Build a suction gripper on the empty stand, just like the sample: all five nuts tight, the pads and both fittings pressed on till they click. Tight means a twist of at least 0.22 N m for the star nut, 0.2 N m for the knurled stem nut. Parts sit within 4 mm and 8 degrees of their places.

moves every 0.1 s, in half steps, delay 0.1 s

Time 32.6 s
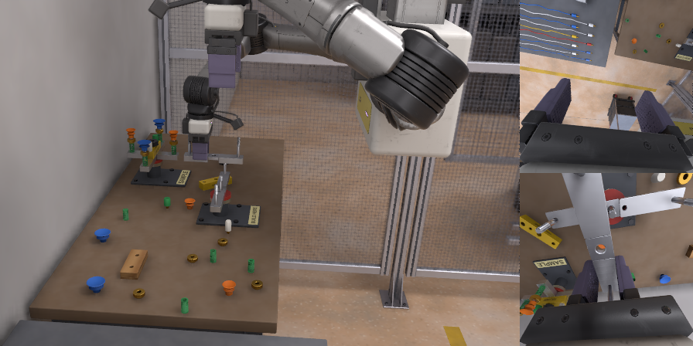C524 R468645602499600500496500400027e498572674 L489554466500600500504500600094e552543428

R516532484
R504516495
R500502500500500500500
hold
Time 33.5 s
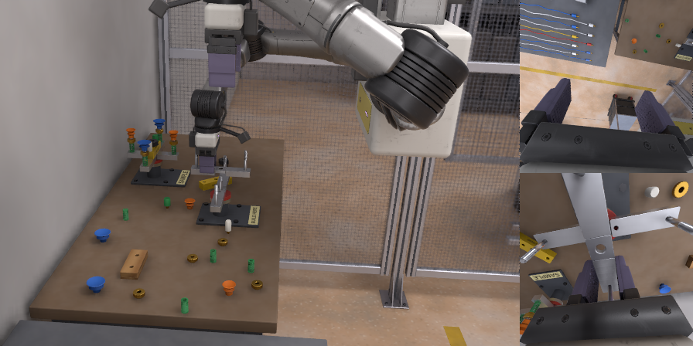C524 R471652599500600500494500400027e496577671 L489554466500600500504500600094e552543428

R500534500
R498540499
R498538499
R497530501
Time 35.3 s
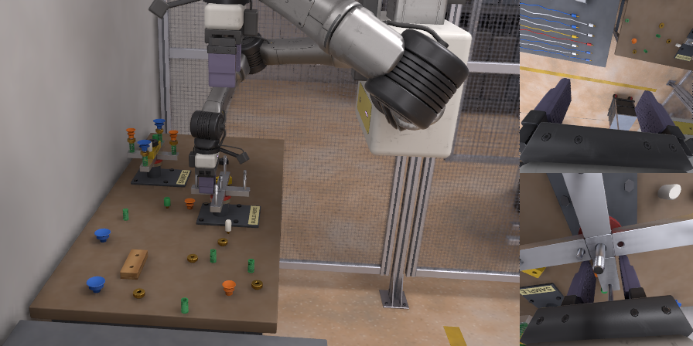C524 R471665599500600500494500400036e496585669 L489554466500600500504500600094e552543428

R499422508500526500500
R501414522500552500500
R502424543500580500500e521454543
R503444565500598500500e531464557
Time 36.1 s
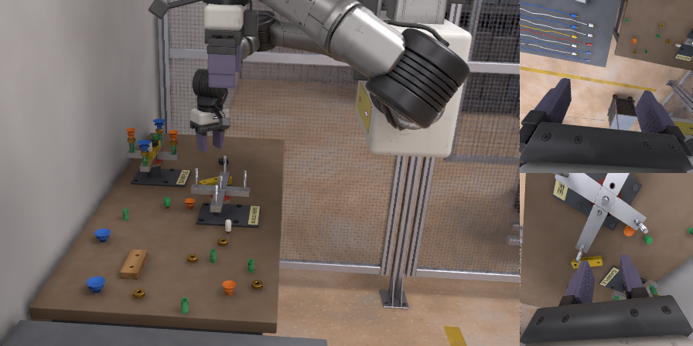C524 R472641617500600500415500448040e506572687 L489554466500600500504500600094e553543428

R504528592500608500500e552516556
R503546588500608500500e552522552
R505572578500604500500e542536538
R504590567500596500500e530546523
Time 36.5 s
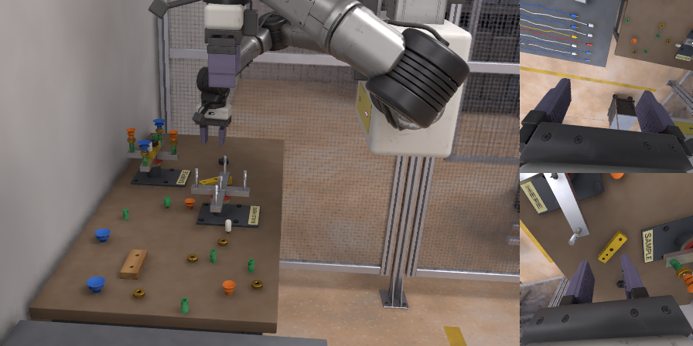C524 R472646636500600500403500526040e517574700 L489554466500600500504500600094e553543428

R503602547500578500500e518548510
R502604530500560500500e503546497
R502582513500540500500e495540490
R501556504500524500500
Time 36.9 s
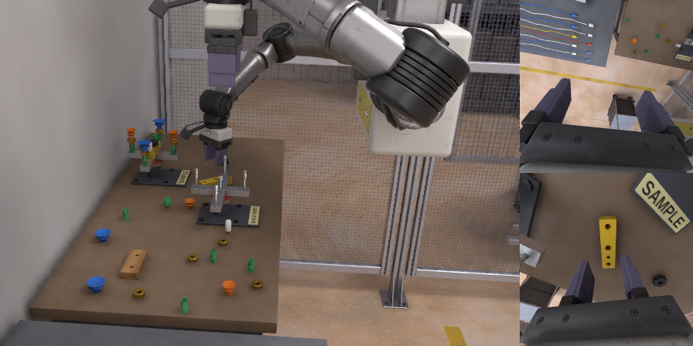C524 R473667647500600500435500576040e521584702 L489554466500600500504500600094e553543428

R499528502
hold
R500500500502500501500
hold
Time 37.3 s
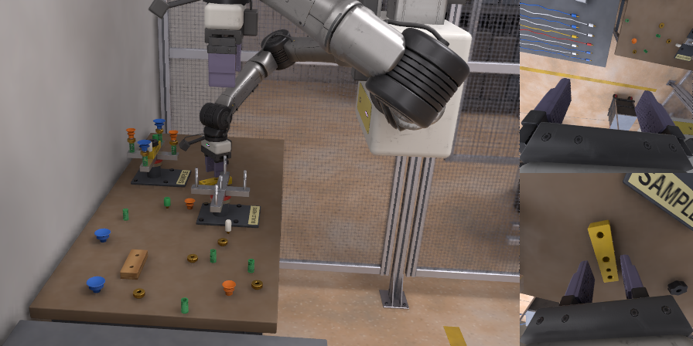C524 R473675648500600500443500582040e521588701 L489554466500600500504500600094e553543428

R501500498500500500500
R498502499
R498514499
R500528500
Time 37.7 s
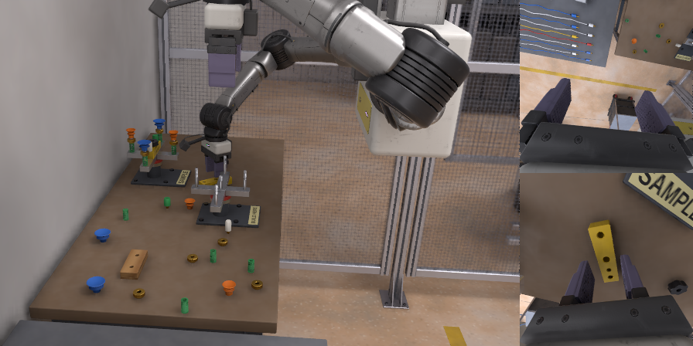C524 R473675648500600500444500583040e520589701 L489554466500600500504500600094e553543428

R501534498
R500532500
R500524500
R500516500500500500460
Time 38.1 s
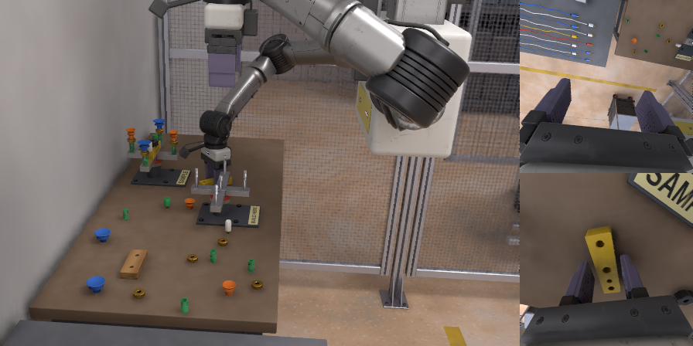C524 R473682648500600500444500583040e519592699 L489554466500600500504500600094e553543428

hold
R500502500
hold
hold
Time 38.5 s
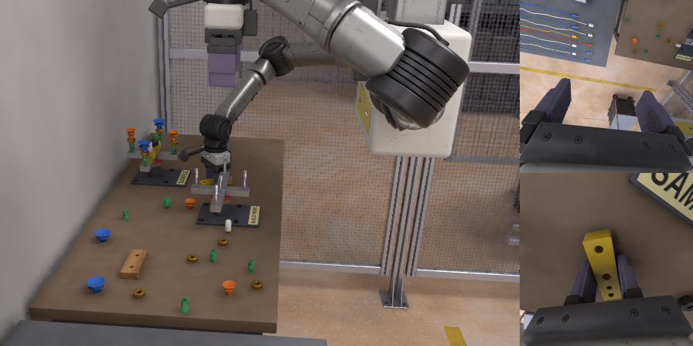C524 R473684648500600500444500583028e519593699 L489554466500600500504500600094e553543428

hold
R500496500
R500474500
R500446500
R499418497
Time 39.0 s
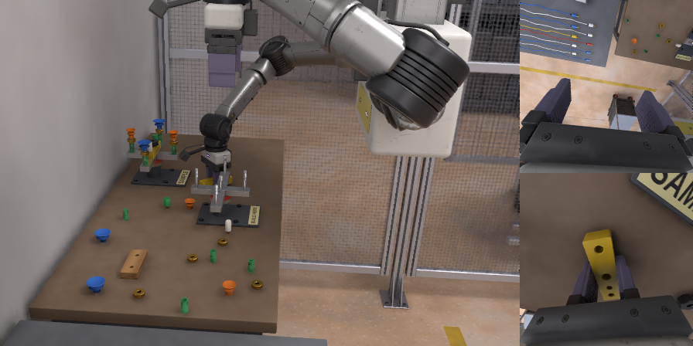C524 R473682648500600500444500583028e519592699 L489554466500600500504500600094e553543428

R499398489e509448518
R503392473e499446508
R504396457500498500500e492452499
R509408437500488500500e479458486
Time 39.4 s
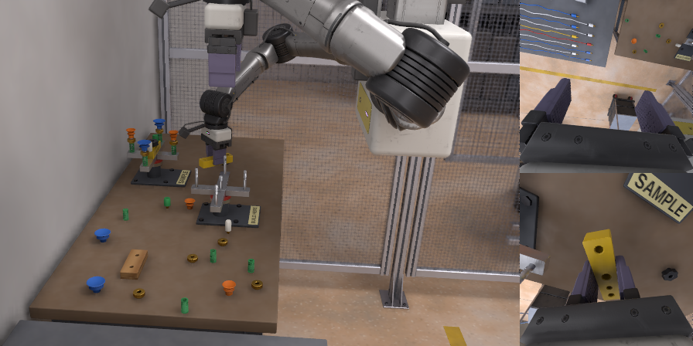C524 R473662645500600500444500583028e521582703 L489554466500600500504500600094e553543428

R510420421500474500500
R511436407500460500500
R513452396501450498500
R515474391501442498500
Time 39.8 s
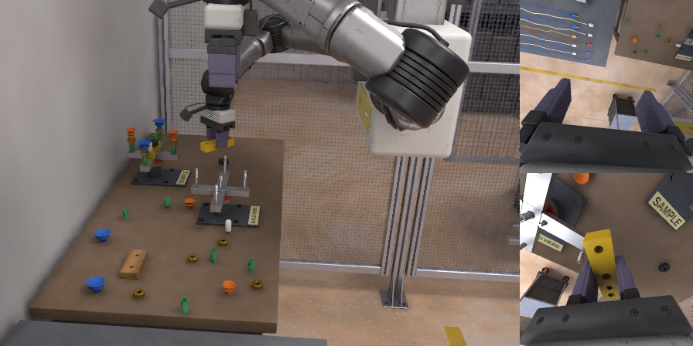C524 R476644629499600500430499571028e514575697 L489554466500600500504500600094e553543428

R513492388498436499500
R514520399498432499500e445508422
R511540413500434500500
R507546443500450500500
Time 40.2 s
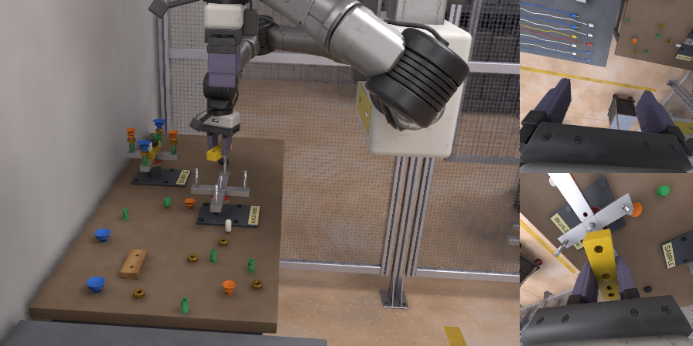C524 R479643606500600500405500532028e502575681 L489554466500600500504500600094e553543428

R505540474498470499500
R501522496499486502500
R500508500
hold
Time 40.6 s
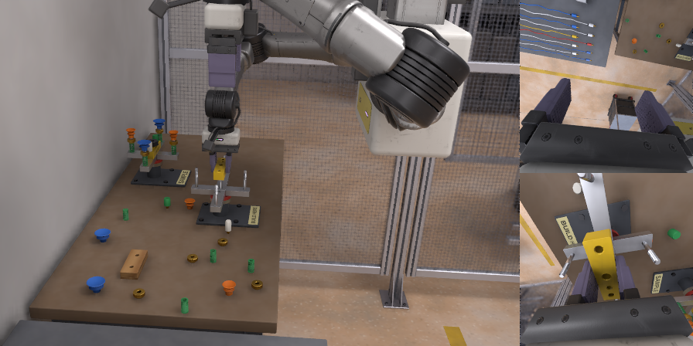C524 R480651598500600500400500506028e498579674 L489554466500600500504500600094e553543428

hold
R499508502
R499518502
R500528500
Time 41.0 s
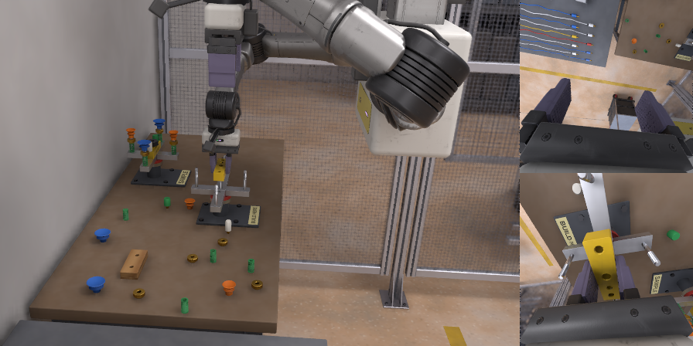C524 R480652598500600500400500506028e498580674 L489554466500600500504500600094e553543428

R501532498
R500530500
R499522502
R500522500
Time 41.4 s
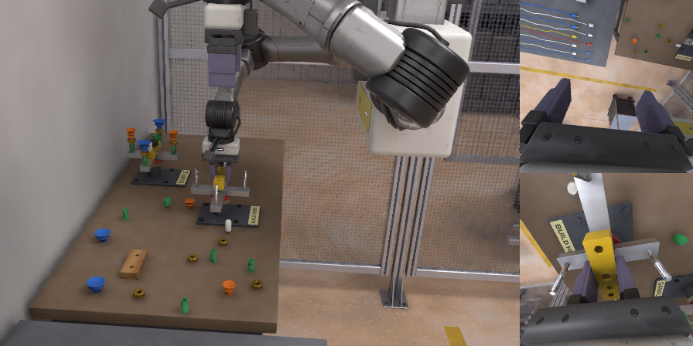C524 R480658598500600500400500506028e498584673 L489554466500600500504500600094e553543428

R500520500
R500512500
hold
hold
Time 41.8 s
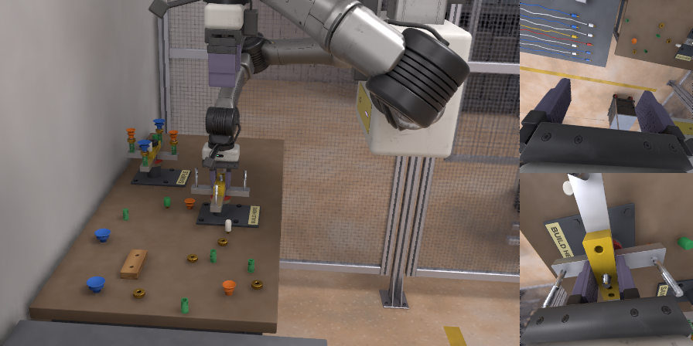C524 R480662598500600500400500506028e498586672 L489554466500600500504500600094e553543428

hold
R500500500500500500510
R500500500500500500508
hold
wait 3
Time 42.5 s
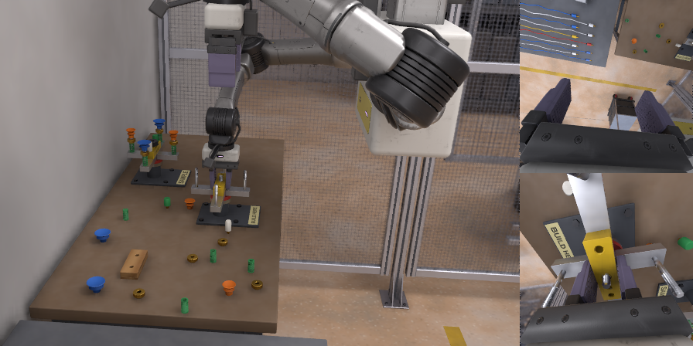C524 R480662598500600500400500506035e498586672 L489554466500600500504500600094e553543428

R500484500
R499458502
R497434514500490500513e504452518
R499422534500474500500
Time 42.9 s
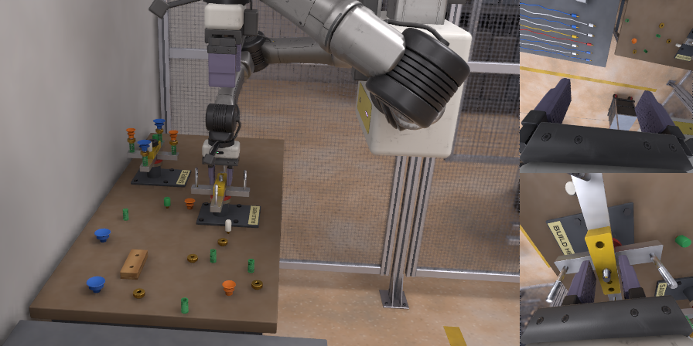C524 R480658598500600500400500506036e498584673 L489554466500600500504500600094e553543428

R499432565500460500500
R498456597501454498500
R497480618501452498500
R495498623500454500500
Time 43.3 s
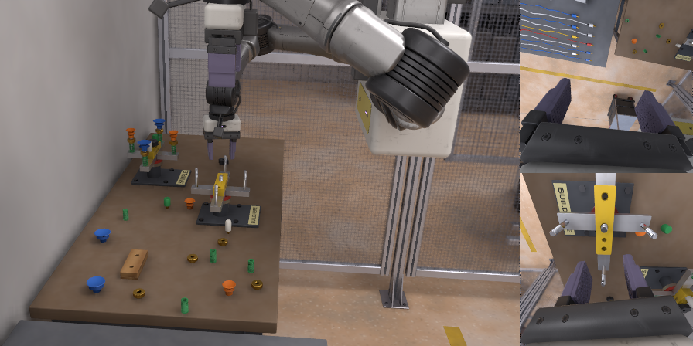C524 R479645612500600500402500480049e504574685 L489554466500600500504500600094e553543428

R497510624500456500500e575494577
R497518624500456500500e573496565
R495522623500458500500
R496528621500460500500
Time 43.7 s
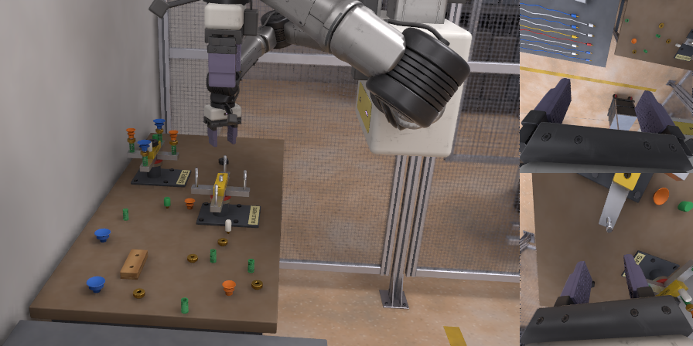C524 R478646638500600500414500449049e520572703 L489554466500600500504500600094e553543428

R497536618502460501500
R497542618502458501500
R496548615500458500500
R497554613500458500500e538512519
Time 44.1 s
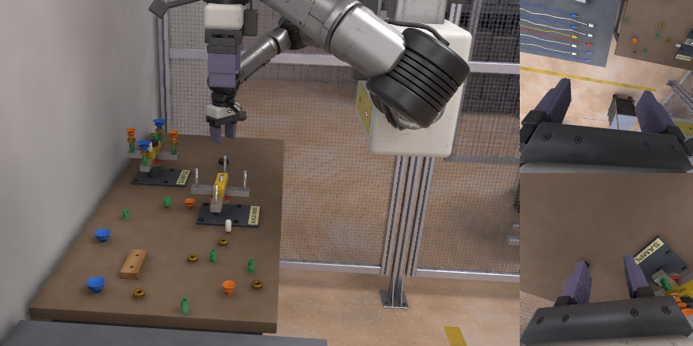C524 R477653664500600500434500425049e535575713 L489554466500600500504500600094e553543428

R498564603502458501500e520516509
R496574590502458501500e509522503
R499574565500462500500e497524497
R498562535500472500500
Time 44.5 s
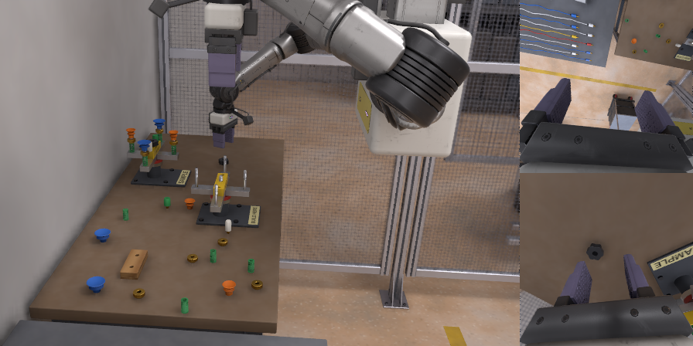C524 R477667686500600500459500409049e540579716 L489554466500600500504500600094e553543428

R499540515502484501500
R499518504
hold
hold
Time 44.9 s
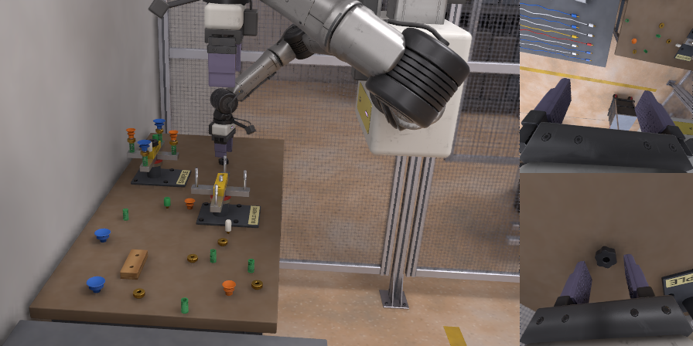C524 R477676691500600500472500404049e539582714 L489554466500600500504500600094e553543428

R500500500500498500500
hold
hold
R500520500500502500500
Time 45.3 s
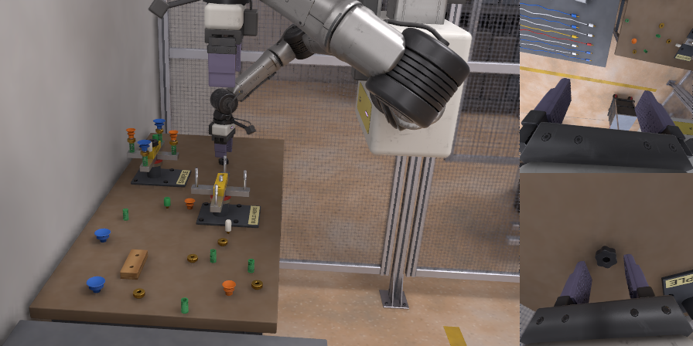C524 R477676691500600500473500404049e539582714 L489554466500600500504500600094e553543428

R500540500
R503542499500502500500
R501528498499502502460
R500512500500500500460
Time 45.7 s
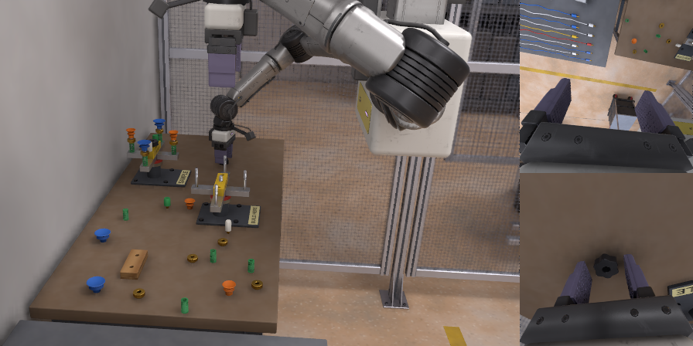C524 R477682691500600500472500404049e537585713 L489554466500600500504500600094e553543428

R499502502500500500460
hold
R500500500
R500500500500500500461
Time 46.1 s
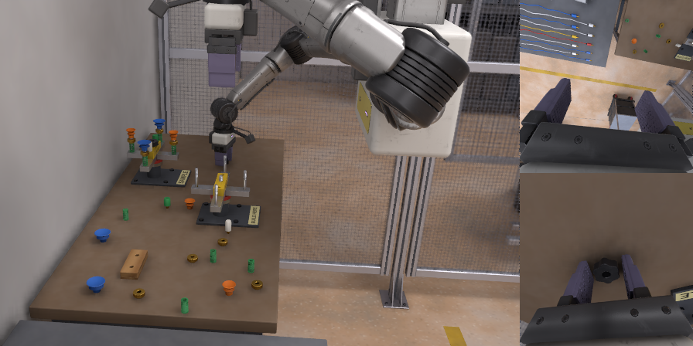C524 R477684691500600500472500404039e536586713 L489554466500600500504500600094e553543428

hold
hold
R501496498
R501474496500494500500
R501446490500488500500
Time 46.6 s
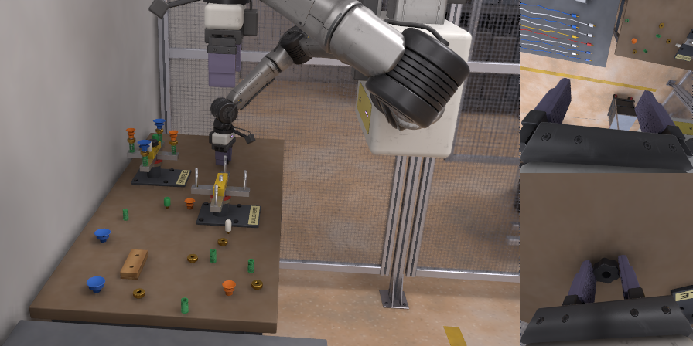C524 R477684691500600500472500404035e536586713 L489554466500600500504500600094e553543428

R500420470500478500500
R500410445500470500500
R500414420500464500500e494462500
R502424408501464498500
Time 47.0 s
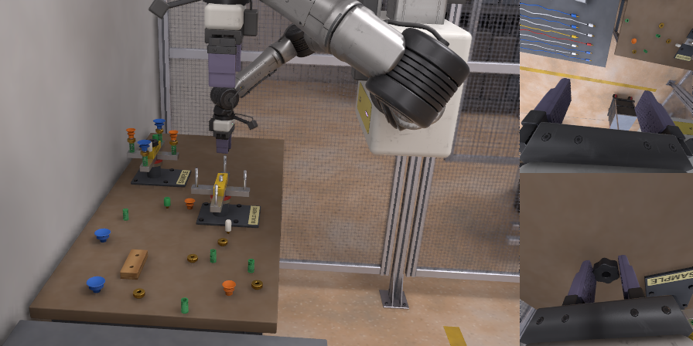C524 R477668685499600500487500401035e540580715 L489554466500600500504500600094e553543428

R501432399501464498500
R503442393499464497500
R503448389498464499500
R503452387500464500500
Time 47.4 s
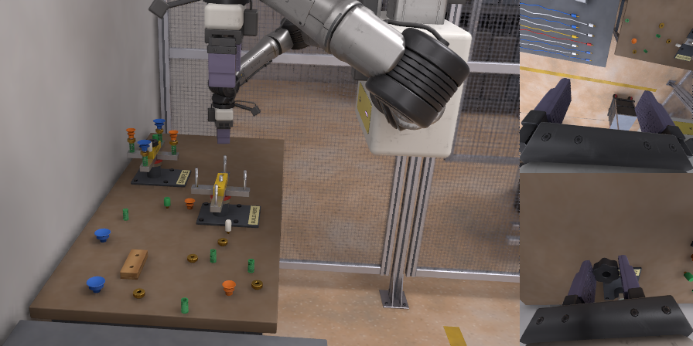C524 R478654664500600500514500401035e534574712 L489554466500600500504500600094e553543428

R504460385500464500500e437478457
R503466382498464499500e430478446
R503472382498462499500e427480436
R503480382500462500500
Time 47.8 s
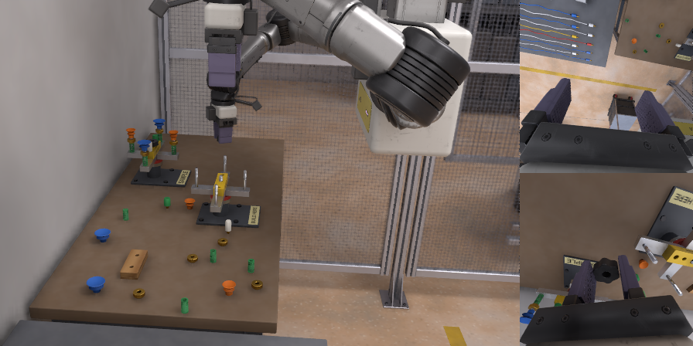C524 R478644639500600500540500408035e521570703 L489554466500600500504500600094e553542428

R504486379500460500500
R503498380500458500500
R503518389498456499500
R502536401498458499500
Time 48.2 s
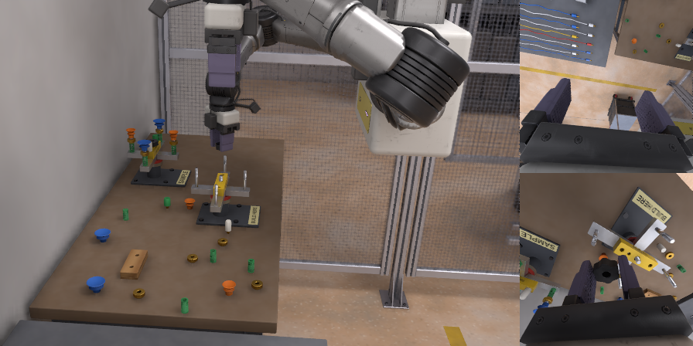C524 R479642613500600501565500424035e505568686 L489554466500600500504500600094e553542428

R503544436500466500500
R502544469499476502500
R500528494e494510487
R500508500500498500500
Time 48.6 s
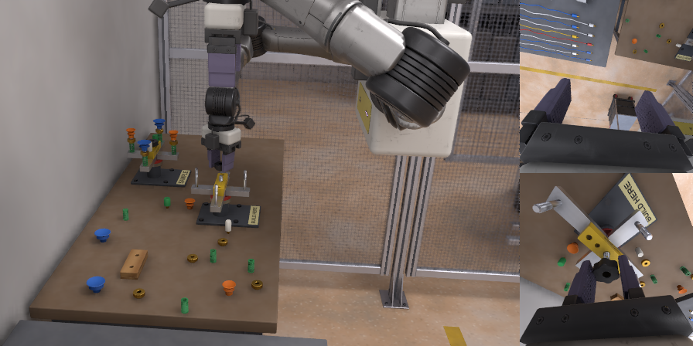C524 R480650598500600500582500443035e497574673 L489554466500600500504500600094e553543428

R498498499
hold
R499502502
R499510502
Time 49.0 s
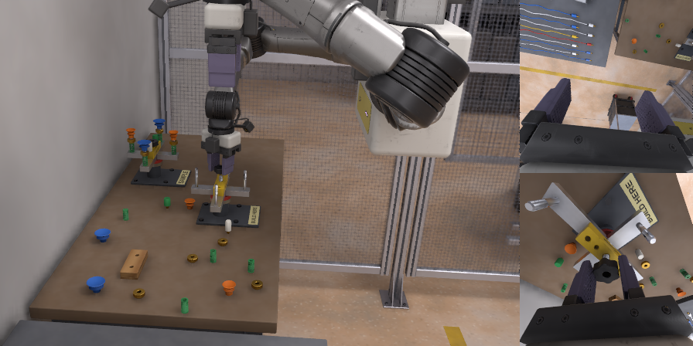C524 R480651598500600500583500444035e497574672 L489554466500600500504500600094e553543428

R500518500
R500520500
R500518500500508500500
R500512500500548500500
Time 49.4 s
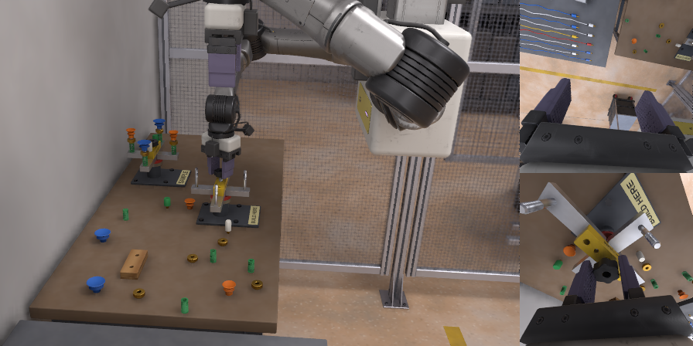C524 R480654598500600500583500444035e496576672 L489554466500600500504500600094e553543428

R500504500500590500500
R500504500500610500500
R500504500500616500500
R498504499500618500500e502514501
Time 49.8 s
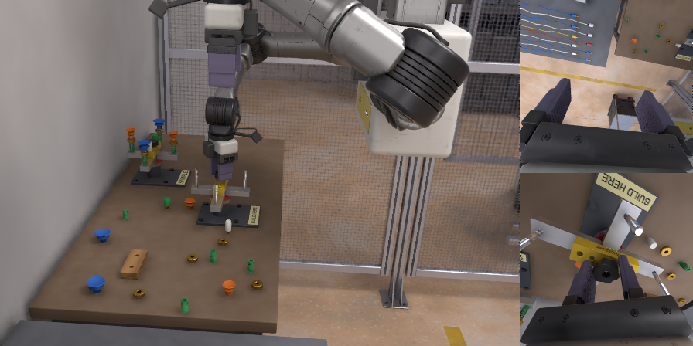C524 R480655598500600500542500409035e497579672 L489554466500600500504500600094e553543428

R498504499500616500500
R498504499500616500500
R500504500500618500500
R500504500500616500500
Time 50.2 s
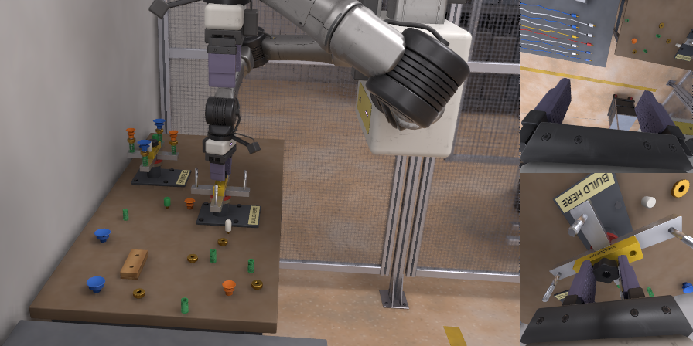C524 R480656598500600500459500409035e498583673 L489554466500600500504500600094e553543428

R498504499500616500500e504514506
R498504499500616500500
R498504499500618500500
R500504500500616500500
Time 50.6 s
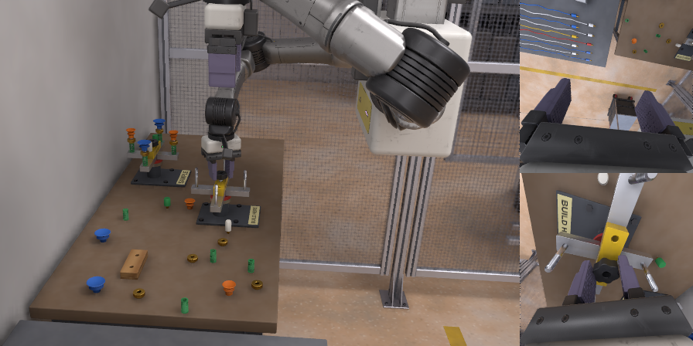C524 R480656598500600500404500471035e499586674 L489554466500600500504500600094e553543428

R500504500500616500500
R500504500500618500500
R500504500500618500500e505516504
R500504500500616500500
